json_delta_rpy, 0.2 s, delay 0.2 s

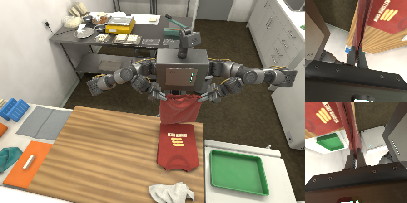R 344 -113 362, -6 70 -71, -100 1 9, 6. L 344 106 360, -7 -71 -70, 100 -1 -9, 7. Base. Camera 968 -126 1143, -60 -6 -79, -6 100 -3

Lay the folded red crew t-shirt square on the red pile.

{"right": {"position": {"x": 7.0, "y": -0.7, "z": -14.4}, "rotation": {"roll": -0.1, "pitch": 0.8, "yaw": 0.2}, "grip": 0.05}, "left": {"position": {"x": 7.2, "y": -0.6, "z": -14.1}, "rotation": {"roll": 0.1, "pitch": 0.7, "yaw": 0.1}, "grip": 0.05}}
